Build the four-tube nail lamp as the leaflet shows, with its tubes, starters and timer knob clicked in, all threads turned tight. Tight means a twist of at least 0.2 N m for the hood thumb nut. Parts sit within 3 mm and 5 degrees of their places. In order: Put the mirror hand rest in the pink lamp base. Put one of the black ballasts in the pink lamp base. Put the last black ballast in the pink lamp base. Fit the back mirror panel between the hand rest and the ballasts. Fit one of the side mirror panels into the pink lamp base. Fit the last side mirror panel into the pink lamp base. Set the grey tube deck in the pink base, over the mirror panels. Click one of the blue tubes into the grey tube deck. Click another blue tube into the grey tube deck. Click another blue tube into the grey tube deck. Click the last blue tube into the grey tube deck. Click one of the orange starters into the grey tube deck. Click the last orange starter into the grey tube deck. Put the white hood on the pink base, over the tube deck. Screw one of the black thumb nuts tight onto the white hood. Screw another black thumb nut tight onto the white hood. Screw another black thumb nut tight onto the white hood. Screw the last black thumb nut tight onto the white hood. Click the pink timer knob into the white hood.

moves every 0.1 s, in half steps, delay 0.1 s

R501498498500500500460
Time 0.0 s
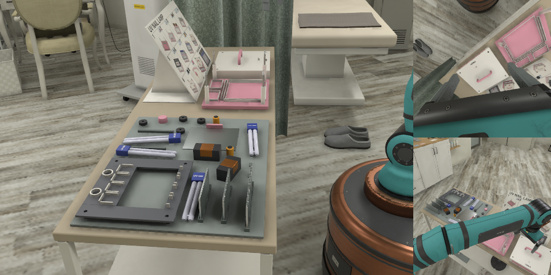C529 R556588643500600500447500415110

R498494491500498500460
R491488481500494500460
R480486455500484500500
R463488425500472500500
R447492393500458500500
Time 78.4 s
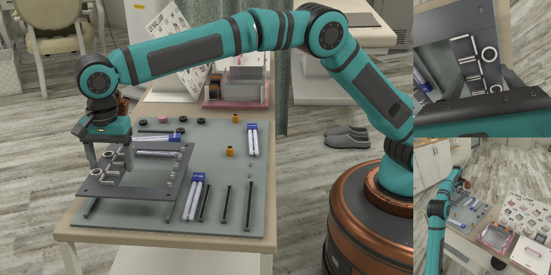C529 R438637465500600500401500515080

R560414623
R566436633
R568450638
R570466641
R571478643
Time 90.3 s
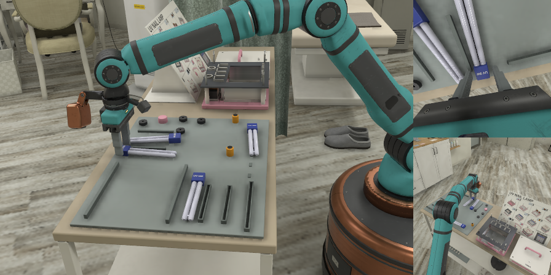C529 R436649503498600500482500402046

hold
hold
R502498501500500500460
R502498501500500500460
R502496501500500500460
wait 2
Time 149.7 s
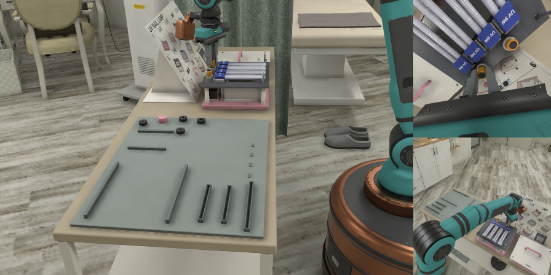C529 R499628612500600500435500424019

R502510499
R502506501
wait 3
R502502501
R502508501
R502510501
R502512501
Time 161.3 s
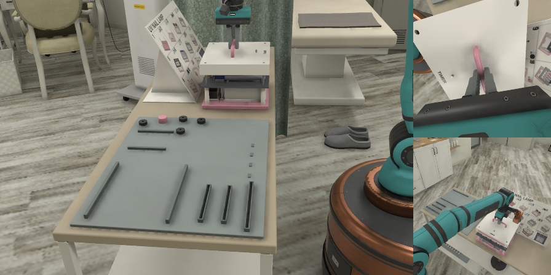C529 R518611599500600500401500513012

R502510501
R502510501
R502508501
R502508499
R502508499
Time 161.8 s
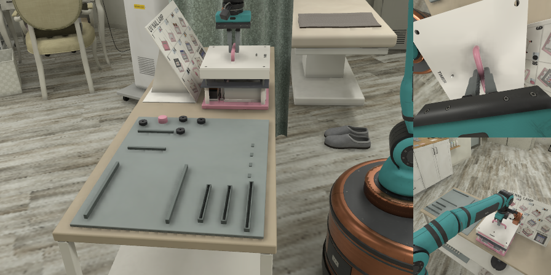C529 R518615599500600500401500513012

R502510501
R502510501
R502510501
R502510499
R502510499
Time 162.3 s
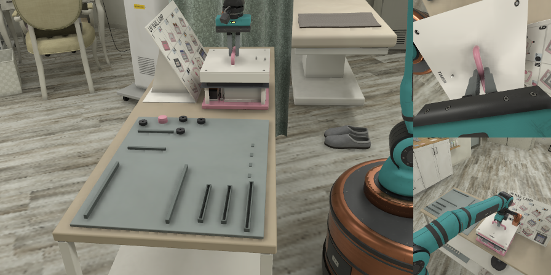C529 R518618599500600500401500513012

R502510501
R502508501
R502508501
hold
hold
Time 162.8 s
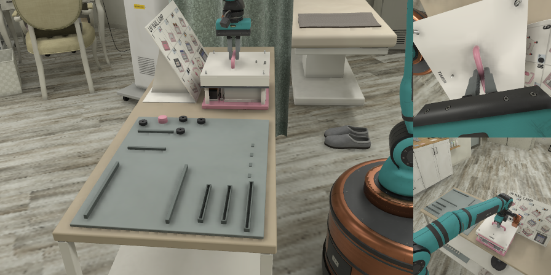C529 R518621599500600500401500513012

hold
R502498501500500500531
hold
hold
hold
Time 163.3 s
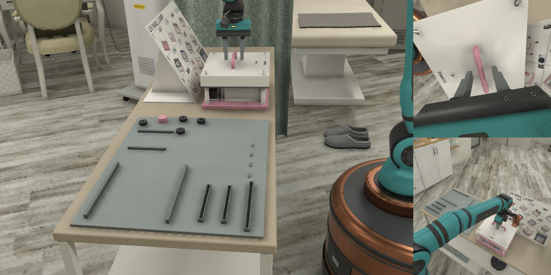C529 R518621599500600500401500513043

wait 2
R502484499
R501468496
R496448486499492502500
R487440471499480502500
R473452442500456500500
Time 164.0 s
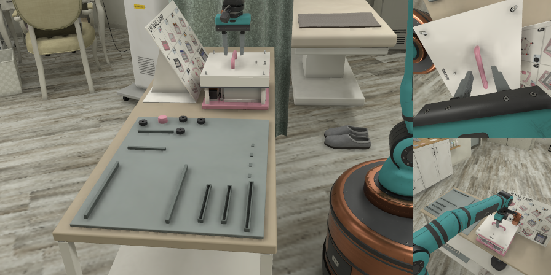C529 R517615598500600500401500511043

R459470418500432500500
R450492405500414500500
R450502405500408500500
R455512410500406500500
R458516413498404499500
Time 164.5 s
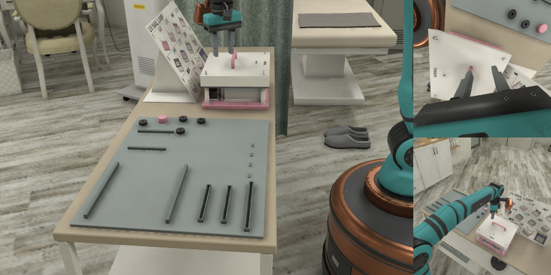C529 R507611579500600501411501455043

R459522418498404501500
R459528418498404501500
R461536420499404502500
R461546420499404502500
R462558422498406499500
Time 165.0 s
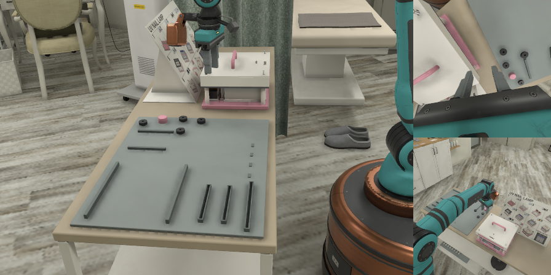C529 R498617561500600501466501406043

R463568425498412499500
R469580435498432499500
R476584447498456501500
R485580466498478501500
R493568481
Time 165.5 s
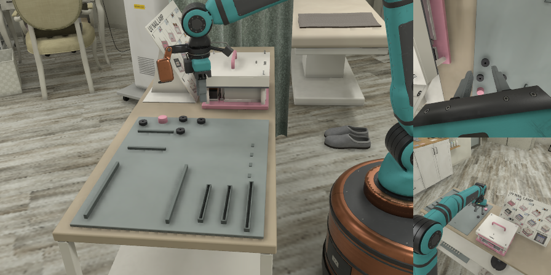C529 R490634546501600500520500402043

R498548493
R501528498
R502512501
R502504501
hold
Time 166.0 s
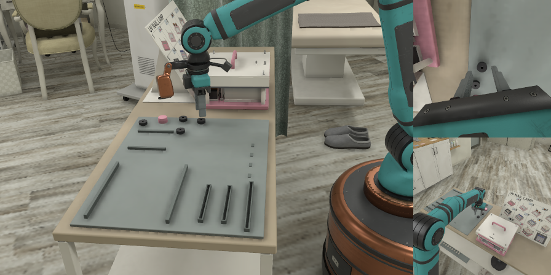C529 R489643544500600500522500402043

hold
hold
R502506501
R502516501
R502528501
R502534501
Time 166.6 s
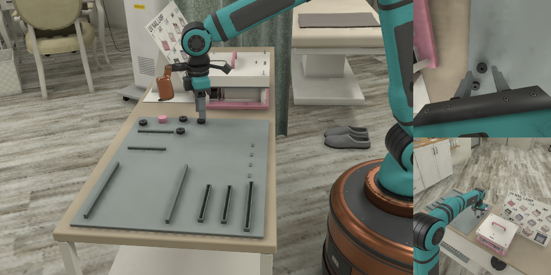C529 R489646544500600500522500402043

R502530501
R502522501
hold
hold
hold
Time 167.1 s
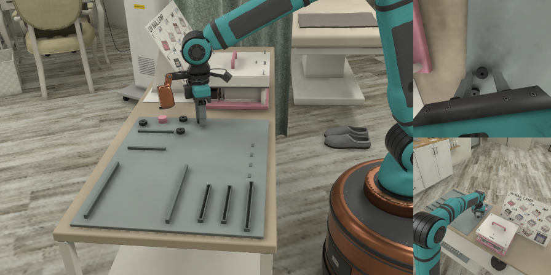C529 R489651544500600500522500402043

hold
hold
R502498501500500500460
R502498501500500500460
R502498499500500500460
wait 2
